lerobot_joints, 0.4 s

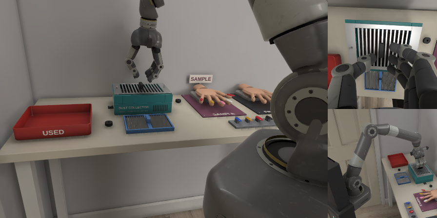R joints 1 29 -23 91 -3 61 81, 658 -195 146, 18 -6 -98, -57 -82 -5, 27, tips 0 -26 176, 30 24 178, 0 24 178, -30 24 178. Torso joints 634. Base. Camera 31 415 347, 60 -71 -37, -75 -66 6
{"j1.pos": 0.9, "j2.pos": 28.7, "j3.pos": -22.9, "j4.pos": 90.7, "j5.pos": -2.7, "j6.pos": 61.2, "j7.pos": 80.8, "grip.pos": 18, "thumb_x.pos": 0.0, "thumb_y.pos": -26.4, "thumb_z.pos": 175.7, "index_x.pos": 30.3, "index_y.pos": 23.9, "index_z.pos": 178.0, "middle_x.pos": 0.0, "middle_y.pos": 24.3, "middle_z.pos": 178.0, "ring_x.pos": -30.3, "ring_y.pos": 23.9, "ring_z.pos": 178.2, "t1.pos": 634.1, "forward.pos": 0.0, "left.pos": 0.0, "turn_left.pos": 0.0}

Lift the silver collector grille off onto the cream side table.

{"j1.pos": 4.3, "j2.pos": 39.5, "j3.pos": -21.4, "j4.pos": 77.1, "j5.pos": -7.3, "j6.pos": 77.9, "j7.pos": 75.6, "grip.pos": 18, "thumb_x.pos": 0.0, "thumb_y.pos": -26.6, "thumb_z.pos": 175.7, "index_x.pos": 30.3, "index_y.pos": 24.1, "index_z.pos": 178.4, "middle_x.pos": 0.0, "middle_y.pos": 24.4, "middle_z.pos": 177.9, "ring_x.pos": -30.3, "ring_y.pos": 23.8, "ring_z.pos": 178.3, "t1.pos": 633.2, "forward.pos": 0.0, "left.pos": 0.0, "turn_left.pos": 0.0}
